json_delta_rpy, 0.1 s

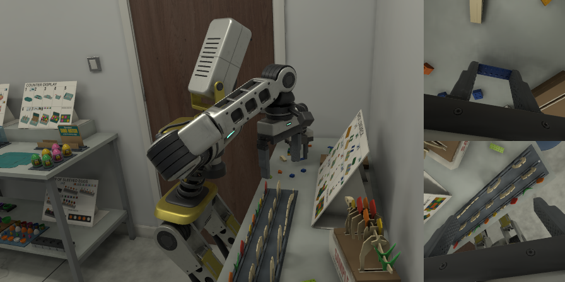R 340 -260 298, 0 0 -100, -41 -91 0, 110. L 271 379 37, 0 0 -100, 78 62 0, 47. Base. Camera 514 -1011 651, -40 85 -34, 92 39 -10

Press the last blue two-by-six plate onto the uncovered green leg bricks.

{"left": {"position": {"x": -6.5, "y": 21.3, "z": 6.1}, "rotation": {"roll": 0.0, "pitch": 0.0, "yaw": -4.1}, "grip": 0.34}}
